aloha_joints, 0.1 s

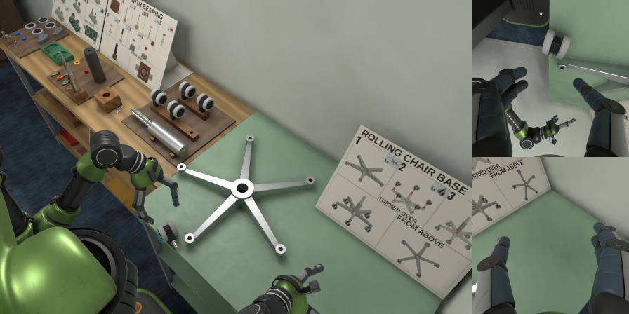R joints 41 -17 138 44 -74 73, 450 -435 144, 64 -51 -57, -62 -79 0, 126, tips 0 -75 146, 12 74 147, -12 74 147. L joints -12 -13 144 20 -92 -149, 347 44 124, -16 -54 -82, 99 -6 -15, 72, tips 0 45 146, 12 -44 146, -12 -43 147. Torso joints 514. Base. Camera 107 -479 1033, 45 43 -78, 68 -73 -1
[-0.216, -0.221, 2.511, 0.342, -1.597, -2.599, 0.57, 0.000, 0.045, 0.146, 0.012, -0.044, 0.146, -0.012, -0.043, 0.147, 0.710, -0.294, 2.414, 0.772, -1.286, 1.266, 1.00, 0.000, -0.075, 0.146, 0.012, 0.074, 0.147, -0.012, 0.074, 0.147, 0.514, 0.000, 0.000, 0.000]

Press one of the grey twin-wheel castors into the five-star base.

[-0.247, -0.265, 2.522, 0.321, -1.524, -2.788, 0.57, 0.000, 0.046, 0.145, 0.012, -0.044, 0.147, -0.012, -0.044, 0.147, 0.710, -0.294, 2.414, 0.772, -1.286, 1.266, 1.00, 0.000, -0.075, 0.146, 0.012, 0.074, 0.147, -0.012, 0.074, 0.147, 0.514, 0.000, 0.000, 0.000]
